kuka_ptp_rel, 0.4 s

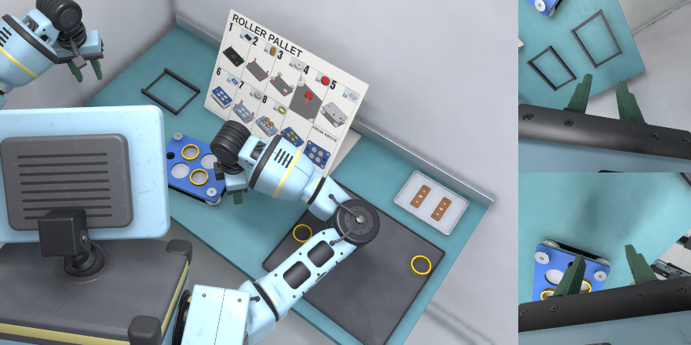R joints 117 47 -74 117 93 -102 143, 450 -204 92, 0 0 -100, -95 -31 0, 59. L joints 142 19 -89 53 101 -108 -126, 627 180 251, 0 0 -100, -29 96 0, 36. Torso joints 359. Base. Camera -142 -366 1231, 49 9 -87, 14 -99 -2

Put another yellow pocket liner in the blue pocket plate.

R: PTP_REL {A1 -2.38, A2 15.83, A3 3.09, A4 7.18, A5 1.53, A6 0.47, A7 -1.45}
